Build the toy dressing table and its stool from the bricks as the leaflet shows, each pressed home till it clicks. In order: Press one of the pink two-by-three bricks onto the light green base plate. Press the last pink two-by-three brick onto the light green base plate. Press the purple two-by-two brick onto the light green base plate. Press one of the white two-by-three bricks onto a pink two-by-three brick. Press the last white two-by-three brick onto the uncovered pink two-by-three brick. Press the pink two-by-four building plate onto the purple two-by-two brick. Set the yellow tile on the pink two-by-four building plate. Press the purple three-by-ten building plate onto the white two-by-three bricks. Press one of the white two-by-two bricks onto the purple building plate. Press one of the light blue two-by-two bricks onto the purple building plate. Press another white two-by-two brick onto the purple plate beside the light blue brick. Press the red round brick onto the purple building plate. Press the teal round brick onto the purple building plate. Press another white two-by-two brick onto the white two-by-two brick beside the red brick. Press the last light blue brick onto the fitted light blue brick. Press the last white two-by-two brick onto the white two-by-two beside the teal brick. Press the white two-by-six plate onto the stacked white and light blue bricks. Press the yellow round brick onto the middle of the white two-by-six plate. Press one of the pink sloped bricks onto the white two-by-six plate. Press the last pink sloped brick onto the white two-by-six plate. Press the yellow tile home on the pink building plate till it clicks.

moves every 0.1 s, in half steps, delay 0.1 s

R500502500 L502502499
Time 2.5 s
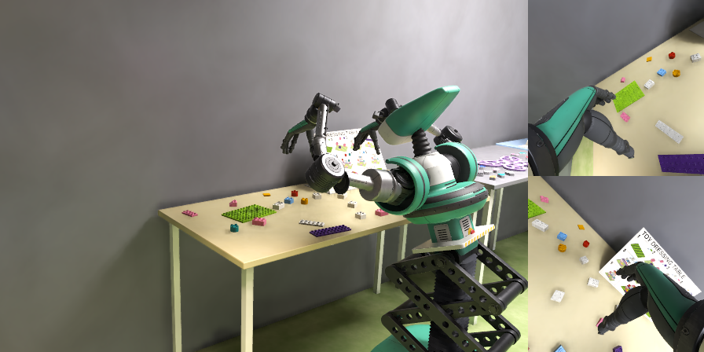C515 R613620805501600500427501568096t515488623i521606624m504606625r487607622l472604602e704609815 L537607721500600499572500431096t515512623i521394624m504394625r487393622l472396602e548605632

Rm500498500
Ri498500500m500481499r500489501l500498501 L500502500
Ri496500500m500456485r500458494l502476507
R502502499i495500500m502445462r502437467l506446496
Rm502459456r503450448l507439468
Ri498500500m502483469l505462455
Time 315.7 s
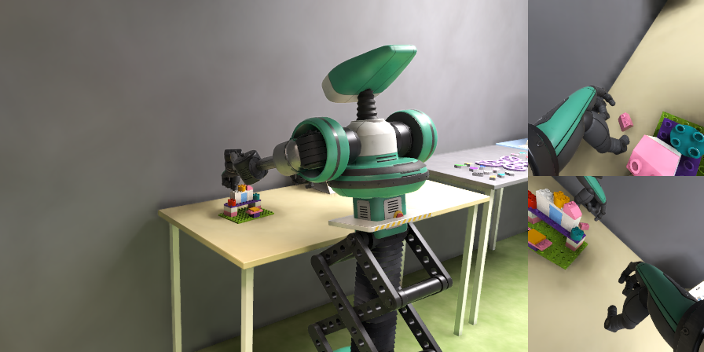C515 R541654768500600500434500575031t516515607i516578608m506544574r490540566l478539559e644611757 L471667781500600500513500401044t515494621i515412621m506456574r490460566l479461559e491612675

hold
hold
hold
L498518501501502502500t500496494i500506492
L499536503t500495492
L500548504t500496492i500505492
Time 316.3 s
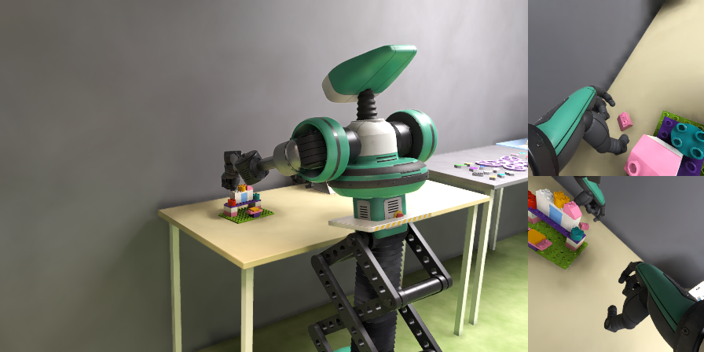C515 R541654768500600500434500575031t516515607i516578608m506544574r490540566l478539559e644611757 L471668781500600500512500401042t515492619i515414619m506456574r490460566l479461559e491613676

L499544505t500496493i500504493
L499536503t501495494i501504495
L498524501t501495495i501504497
L500514500t501496497i501504499
L498508501t501496499i501505500
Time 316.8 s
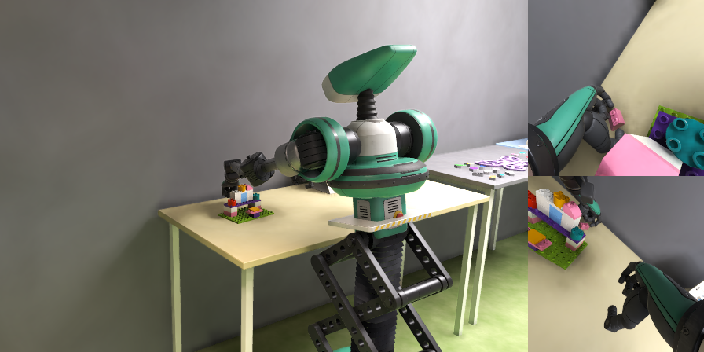C515 R541654768500600500434500575031t516515607i516578608m506544574r490540566l478539559e644611757 L471678782500600500512500401028t516483607i516423608m506456574r490460566l479461559e496615679

Lt500495500i500505500
Lt500496500i500505500
Lt500497500i500505500
Li501505500
Lt501499500i501505500
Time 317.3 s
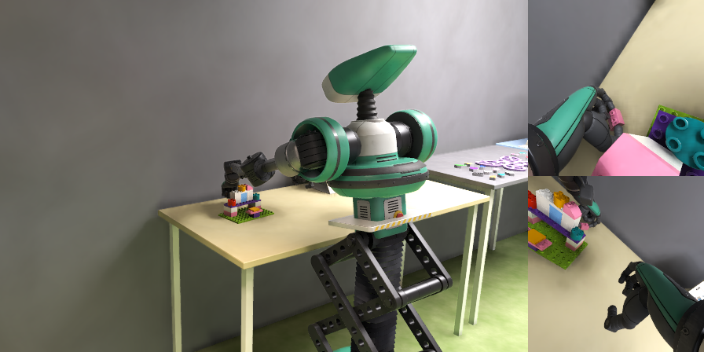C515 R541654768500600500434500575031t516515607i516578608m506544574r490540566l478539559e644611757 L471678782500600500512500401018t516478606i517431608m506456574r490460566l479461559e496615679

Lt501497500i501505500
L500492500t500496499i500503499m500500499r500500499
L499480498t500492497i501507496m500500497r500500497l500500497
L492460495500492500500t501488496i502511494l501500497e466482479
L485444488500484500500m500500497r500500497
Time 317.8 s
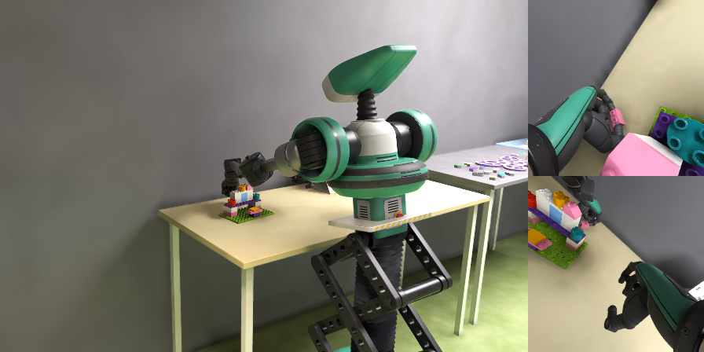C515 R541654768500600500434500575031t516515607i516578608m506544574r490540566l478539559e644611757 L471675782500600500512500401016t517476606i517433608m506456572r490460564l479461558e495615678

L475426475500474500500t501487495i502514494m500500497r500500497l501499498
L465416463500470500500m500500497r500500497l500500498
L458410455502468499500m500500497r500500497l500500498
L459414448501468497500m500500497r500500497l500500498
L471420438499468498500
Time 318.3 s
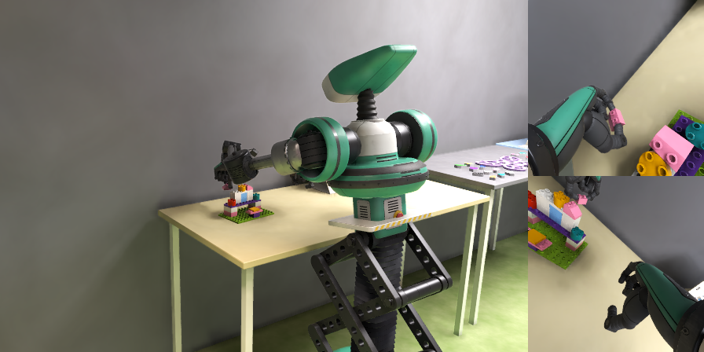C515 R541654768500600500434500575031t516515607i516578608m506544574r490540566l478539559e644611757 L463655774499600501535501406015t517475607i517433608m506456568r490460560l479460554e483610667

L488428430499468498500t500488495m500500497r500499498l500499498
L522450425500466500500e464484440
L552478424499468498500e473494444
L562510436499472498500m500499498r500499499l500499499e484506458
Re500488504 L552530452499476498500
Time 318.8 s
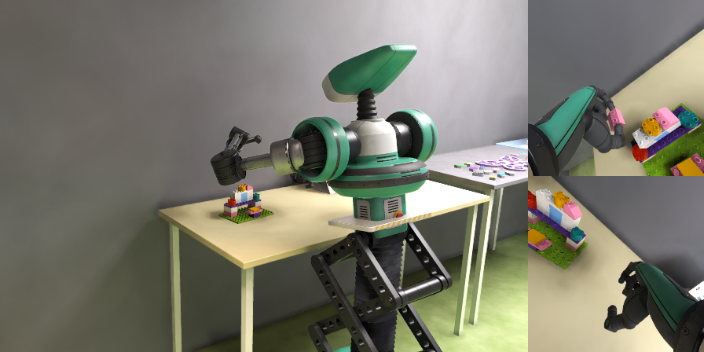C515 R541654768500600500434500576031t516515607i516578608m506544574r490540566l478539559e644611757 L467642756499600502560502420015t517475607i517433608m506456564r490459558l478459552e473607652

L531540474497484499500
L513536490r499499499
L502528499
L500516500
L500508500
